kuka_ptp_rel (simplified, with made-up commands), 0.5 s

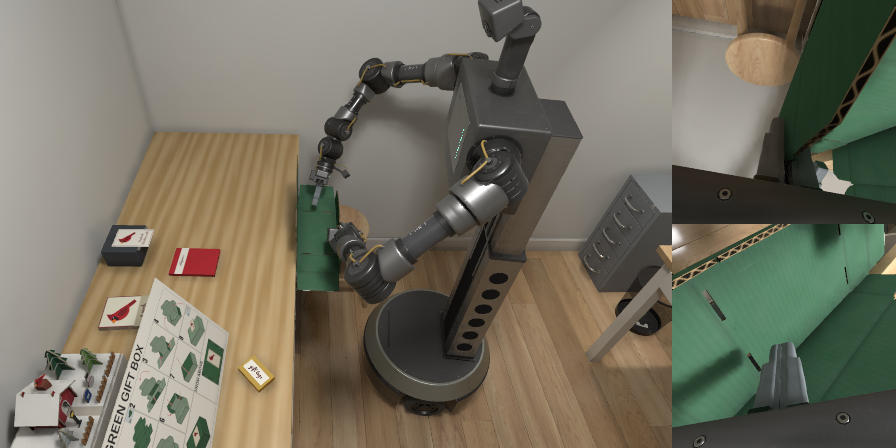R joints 67 36 -114 83 -13 8 138, 537 -142 829, 18 66 -73, 0 74 67, 0. L joints 51 27 -100 95 -18 -17 46, 430 -1 812, 16 -69 -71, 99 13 10, 3. Torso joints 846. Base. Camera 399 1097 1976, 3 -70 -71, -99 -10 5

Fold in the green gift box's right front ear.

R: PTP_REL {A1 -0.67, A2 13.98, A3 -2.08, A4 7.82, A5 0.54, A6 4.43, A7 -5.70}
R: GRIP(4.3)
L: PTP_REL {A1 -0.14, A2 -0.09, A3 -0.05, A4 -0.22, A5 0.15, A6 0.04, A7 -0.16}
L: GRIP(0.0)
SET_torso({t1 1.8})
